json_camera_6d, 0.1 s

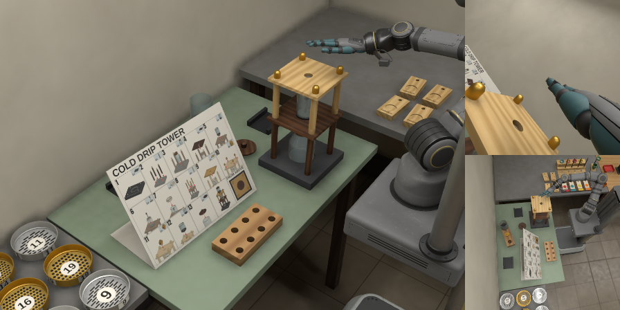R 278 -261 1693, -54 62 57, -82 -55 -18, 24, tips 47 87 62, 22 120 82, 4 127 89. Base. Camera 1237, -1 -77 -63
{"arm": {"position": [0.278, -0.261, 1.693], "rotation": [-0.199, 0.566, -0.800, -0.818, -0.546, -0.183], "gripper": 0.024, "thumb": [0.047, 0.087, 0.062], "index": [0.022, 0.120, 0.082], "middle": [0.004, 0.127, 0.089]}, "base": [0.000, 0.000, 0.000]}

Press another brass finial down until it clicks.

{"arm": {"position": [0.282, -0.233, 1.716], "rotation": [-0.161, 0.571, -0.805, -0.829, -0.520, -0.204], "gripper": 0.024, "thumb": [0.047, 0.088, 0.062], "index": [0.022, 0.119, 0.082], "middle": [0.004, 0.130, 0.084]}, "base": [0.000, 0.000, 0.000]}
